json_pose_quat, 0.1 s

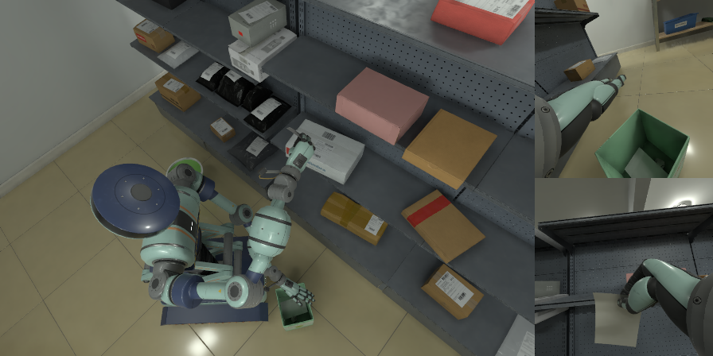R 570 182 1242, 9 92 -39, 68 23 69, 0, tips 15 42 123, 17 51 124, 6 45 62, -10 43 55. L 490 -189 368, 4 -33 -94, -94 30 -14, 30, tips 56 -104 74, 27 -143 97, 4 -153 102, -17 -145 98. Camera 527 -483 2091, -8 52 -85, 99 -3 -10
{"right": {"position": [0.570, 0.182, 1.242], "rotation": [0.167, -0.332, -0.765, -0.526], "gripper": 0.000, "thumb": [0.015, 0.042, 0.123], "index": [0.017, 0.051, 0.124], "middle": [0.006, 0.045, 0.062], "ring": [-0.010, 0.043, 0.055]}, "left": {"position": [0.490, -0.189, 0.368], "rotation": [0.081, 0.573, -0.802, 0.148], "gripper": 0.030, "thumb": [0.056, -0.104, 0.074], "index": [0.027, -0.143, 0.097], "middle": [0.004, -0.153, 0.102], "ring": [-0.017, -0.145, 0.098]}}

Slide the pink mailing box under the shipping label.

{"right": {"rotation": [0.166, -0.332, -0.765, -0.526], "thumb": [0.018, 0.056, 0.117], "index": [0.019, 0.040, 0.119], "middle": [0.006, 0.045, 0.063], "ring": [-0.010, 0.043, 0.056]}, "left": {"position": [0.493, -0.185, 0.402], "rotation": [0.082, 0.573, -0.802, 0.148], "index": [0.027, -0.144, 0.097], "middle": [0.004, -0.154, 0.102], "ring": [-0.017, -0.145, 0.097]}}
